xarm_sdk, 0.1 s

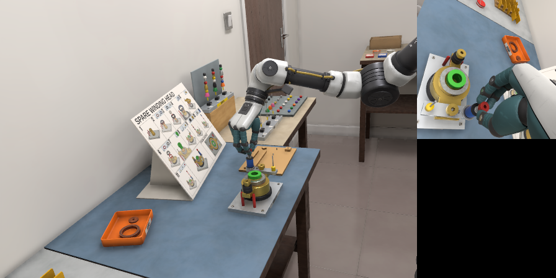R 497 -396 128, -1 -1 -100, 74 67 -1, 7, tips 14 37 123, 24 58 125, 6 59 125, -10 40 60, -21 39 54. Base. Camera 550 590 567, 6 -93 -37, -99 -1 -13
arm.set_servo_cartesian([496.5, -395.9, 127.5, -179.4, 0.0, 131.9])
arm.set_gripper_position(59)
arm.move_thumb(14.0, 36.9, 123.4)
arm.move_index(24.0, 58.2, 124.9)
arm.move_middle(5.9, 59.0, 124.7)
arm.move_ring(-9.9, 40.5, 59.6)
arm.move_little(-21.0, 39.5, 54.0)
base.move(0.0, 0.0, 0.0)

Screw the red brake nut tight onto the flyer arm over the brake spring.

arm.set_servo_cartesian([497.0, -394.5, 128.3, -179.9, 0.1, 106.5])
arm.set_gripper_position(0)
arm.move_thumb(17.0, 49.8, 119.4)
arm.move_index(22.8, 52.2, 122.8)
arm.move_middle(5.3, 51.3, 122.0)
arm.move_ring(-9.6, 41.5, 57.2)
arm.move_little(-21.0, 40.4, 52.0)
base.move(0.1, 0.0, 0.0)
